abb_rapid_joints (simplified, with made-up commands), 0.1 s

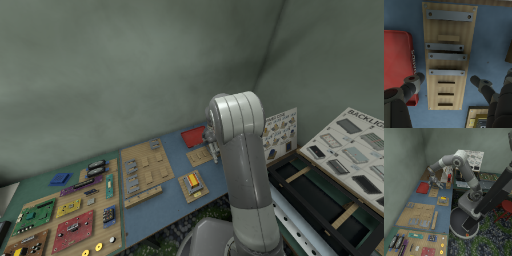R joints -35 32 -22 101 -2 60 134, 577 161 54, -2 -2 -100, -80 -60 3, 103, tips 0 -65 176, 30 124 158, 0 62 178, -30 123 159. Torso joints 666. Base. Camera 22 173 735, 72 14 -68, 20 -98 0
MoveAbsJ [-34.9,31.8,-22.2,101.4,-1.9,59.9,133.7], v10, fine, tool0;
g_MoveTo 103.3;
Set_thumb [0.0,-64.8,175.9];
Set_index [30.3,123.9,157.8];
Set_middle [0.0,61.8,178.3];
Set_ring [-30.3,122.8,158.7];
Set_torso [666.1];
Set_base [0.0,0.0,0.0];

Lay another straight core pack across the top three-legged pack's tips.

MoveAbsJ [-34.9,31.8,-22.3,101.6,-1.6,59.3,133.9], v20, fine, tool0;
g_MoveTo 103.2;
Set_thumb [0.0,-65.0,175.2];
Set_index [30.3,125.9,156.4];
Set_middle [0.0,62.2,178.3];
Set_ring [-30.3,124.4,157.2];
